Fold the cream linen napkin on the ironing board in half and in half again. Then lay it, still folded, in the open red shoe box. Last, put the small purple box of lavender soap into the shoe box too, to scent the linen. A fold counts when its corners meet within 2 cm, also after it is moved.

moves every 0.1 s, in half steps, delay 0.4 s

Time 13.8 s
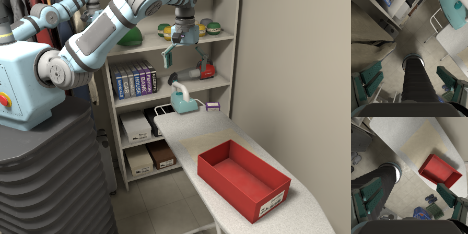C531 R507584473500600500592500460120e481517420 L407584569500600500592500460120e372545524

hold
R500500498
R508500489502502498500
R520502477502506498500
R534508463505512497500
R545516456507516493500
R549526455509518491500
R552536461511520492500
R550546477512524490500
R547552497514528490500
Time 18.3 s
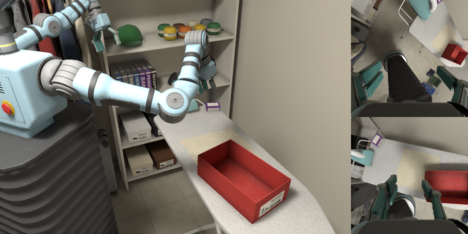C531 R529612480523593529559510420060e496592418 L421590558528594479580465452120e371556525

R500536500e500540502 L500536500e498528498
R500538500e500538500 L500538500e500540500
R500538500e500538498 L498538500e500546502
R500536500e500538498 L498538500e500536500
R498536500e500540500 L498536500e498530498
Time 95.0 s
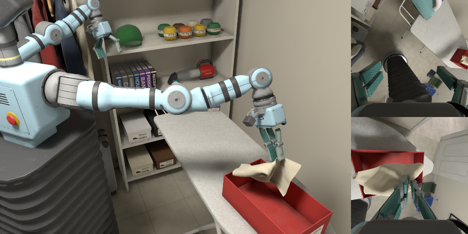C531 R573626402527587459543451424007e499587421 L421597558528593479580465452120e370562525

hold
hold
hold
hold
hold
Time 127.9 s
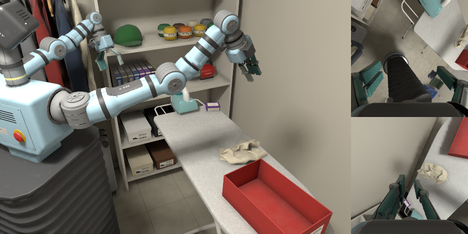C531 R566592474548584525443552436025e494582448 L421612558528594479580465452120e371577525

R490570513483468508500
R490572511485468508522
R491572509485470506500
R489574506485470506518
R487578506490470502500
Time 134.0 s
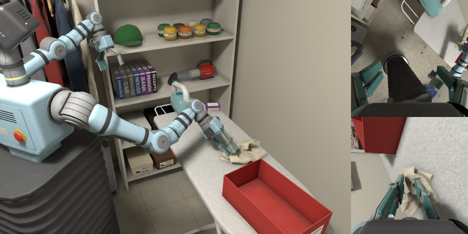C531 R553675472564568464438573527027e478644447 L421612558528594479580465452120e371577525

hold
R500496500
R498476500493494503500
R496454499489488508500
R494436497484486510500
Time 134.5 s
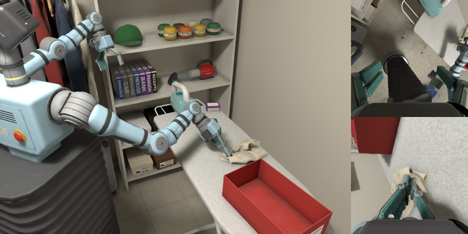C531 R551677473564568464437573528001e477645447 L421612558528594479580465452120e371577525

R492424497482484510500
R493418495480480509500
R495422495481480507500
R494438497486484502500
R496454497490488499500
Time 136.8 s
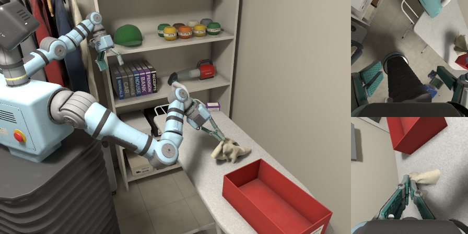C531 R538653464571569485429569486001e487637419 L421612558528593479580465452120e371577525

R455554475478482513500
R457554475480480509500
R464544481485484506500
R472532486489488504528
R485518492493494503500
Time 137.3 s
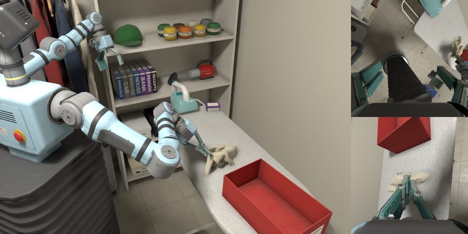C531 R525663456568573489429560462001e487631403 L421612558528593479580465452120e371577525

hold
hold
R500496500500500502503
R500482500497498508500
R502462502494498513506
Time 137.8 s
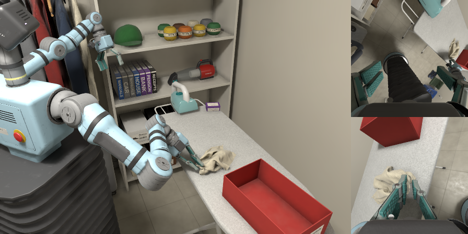C531 R516675451565575487433549444021e482636399 L421612558528594479580465452120e371577525

R505438505489496519500
R511424508488494525512
R530434517492492529500
R548452527500492530519
R565476540506490527500
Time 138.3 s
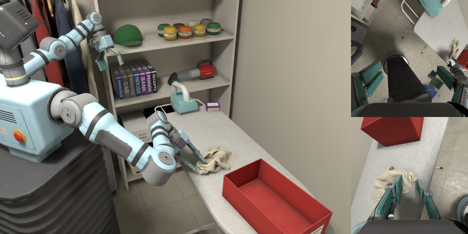C531 R516673451562577487432545443035e486630400 L421612558528594479580465452120e371577525

R577490550511488524522
R581498553512486514500
R581500555509486505521
R575498554504488499500
R567498550501490496512
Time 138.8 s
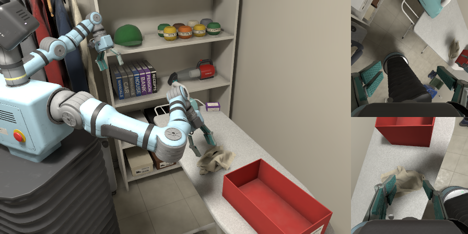C531 R526657457540591487427523435065e494617407 L421612558528594479580465452120e371577525

R551498538499492494500
R535498525499494494500
R520498513
hold
hold
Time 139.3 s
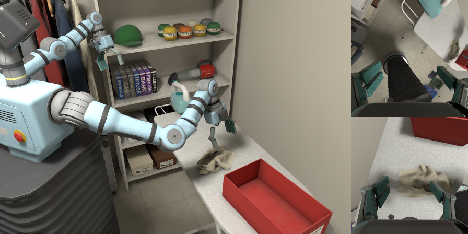C531 R545657469531595496432519430096e493627431 L421612558528594479580465452120e371577525

R500500500
R500502502500498500491
R496508512500492502500
R494514523497486506476
R490524537495480509500
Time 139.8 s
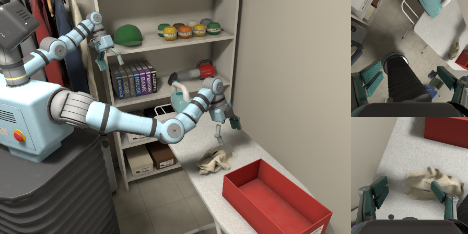C531 R551657474533594496434520427100e492626438 L421612558528594479580465452120e371577525

R489532549492474511478
R488534553491470509500
R486538551491470507483
R490548537493480507500
R495558521495488507500
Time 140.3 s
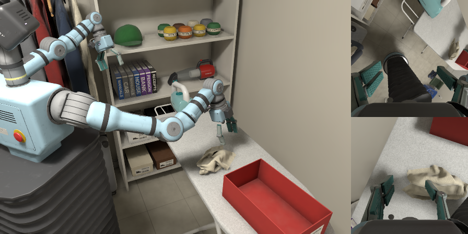C531 R550661479529596497441516421076e491626443 L421612558528594479580465452120e371577525

R499550510
R499538504
R500530500502500500500
R500524498
R499514496498500500500
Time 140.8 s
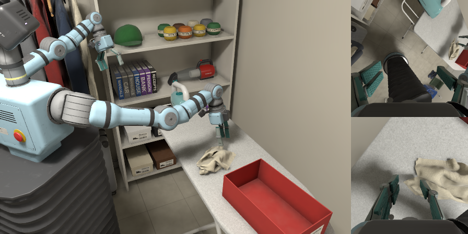C531 R548673489521598495458505409051e487623456 L421612559528594479580465452120e371577525

R497506495496500501491
R495502493
R495500491500500500483
R496502487
R494502485500500500490
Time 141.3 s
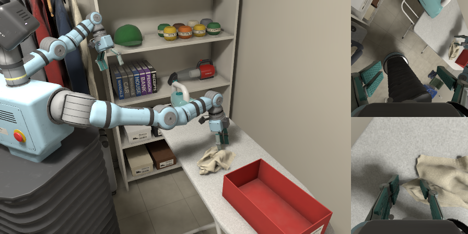C531 R548681489521598496458505409051e486624457 L421612558528594479580465452120e371577525

R496502485502500500500
R494502487502500498490
R496502487502500498500
R496502487502500498491
R494502487504500499492
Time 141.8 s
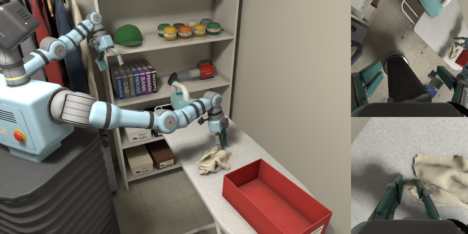C531 R547680488521598495459504409032e486627454 L421612559528593479580465452120e371577525

R494502489504500499500
R497502493502500498495
R499502496
hold
hold
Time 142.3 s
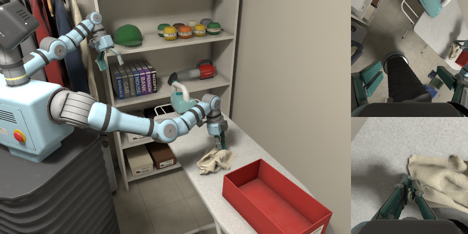C531 R545681485523597499459509409007e487632446 L421612558528593479580465452120e371577525

R500500500
R500496500
R500476500502500502500
R500454498504498503500
R499432496506498503500
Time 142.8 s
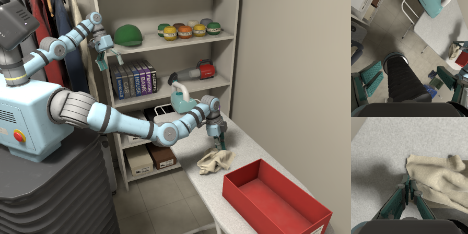C531 R545681484523597500459510410002e487634444 L421612558528593479580465452120e371577525

R499420492508500503500
R498416486510504503500
R499418482514510502500
R497422477516512500500
R498422475517512496500
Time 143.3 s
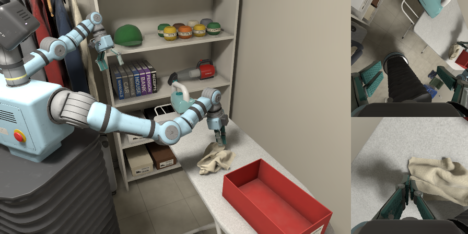C531 R545670483522597504459513410002e489631442 L421612558528594479580465452120e371577525

R498424473517510494500
R496428475517510496500
R495440481515508496500
R496458487509506497500
R499480494504504499500
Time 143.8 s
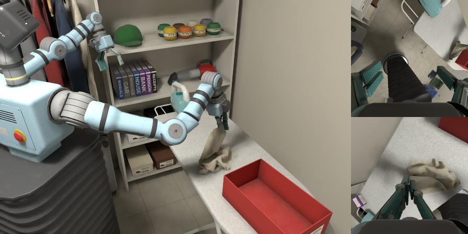C531 R544648478525596515452526416002e494623432 L421612558528593479580465452120e371577525

hold
hold
R500498500
hold
hold
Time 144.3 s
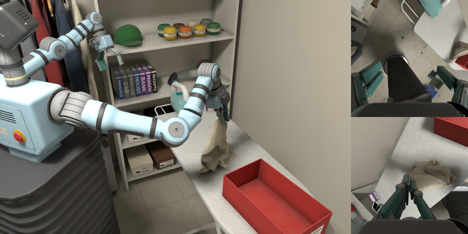C531 R544637474529593521448534422002e497616422 L421612558528594479580465452120e371577525

R501476494504500501500
R503450490508502501500
R504434486510504499500
R504428484511504496500
R506426487513504494500
R508424489517506492500
